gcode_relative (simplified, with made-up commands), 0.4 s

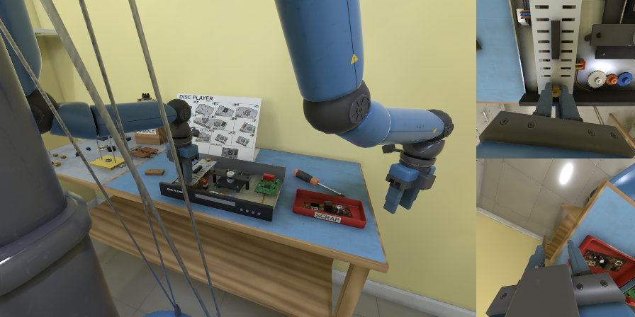R 405 -547 72, 0 0 -100, -62 78 0, 46. L 335 81 62, 0 0 -100, -18 -98 0, 17. Base. Camera -198 -301 436, 85 31 -43, 35 -94 1

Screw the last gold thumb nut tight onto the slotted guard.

T2 G91 G1 X-0.1 Y0.0 Z0.0 A0.2 B-0.4 C-1.6 S32.3
